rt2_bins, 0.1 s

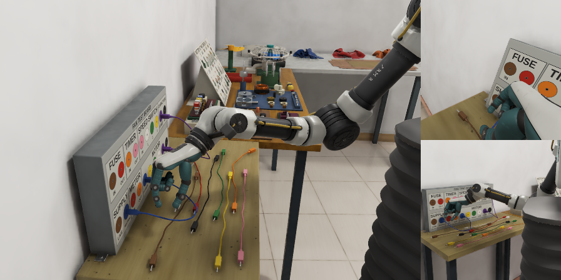R 586 -303 96, 29 36 -89, 96 -7 28, 12, tips 15 27 124, 15 66 125, 7 43 74, -10 40 66, -21 39 60. Base. Camera 752 303 532, -37 -83 -42, -91 41 0

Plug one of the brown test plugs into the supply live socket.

0 131 130 124 140 133 120 222 128 128 128 128 128 128 128 128 128 128 128 128 128 128 128 128 128 128
